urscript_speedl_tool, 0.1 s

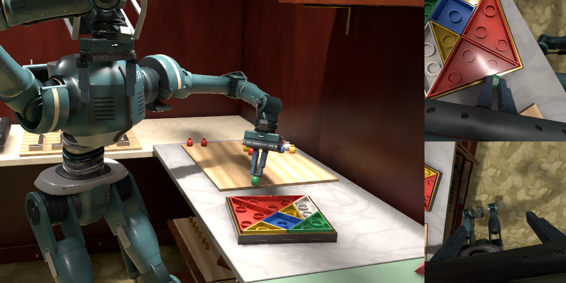R -221 200 1087, 0 100 0, -66 0 -75, 110. L 148 496 1447, -18 90 -39, -91 0 42, 11. Base. Camera 600, 1 27 96, 100 -3 0

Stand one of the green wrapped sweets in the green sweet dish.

speedl(in_tool([0.000, 0.000, 0.000, 0.00, 0.00, 0.00]), a=5) # right
rq_move(0) # right
speedl(in_tool([0.160, -0.241, 0.078, 0.00, 0.00, 0.00]), a=5) # left
rq_move(254) # left
set_base([0.000, 0.000, 0.00])
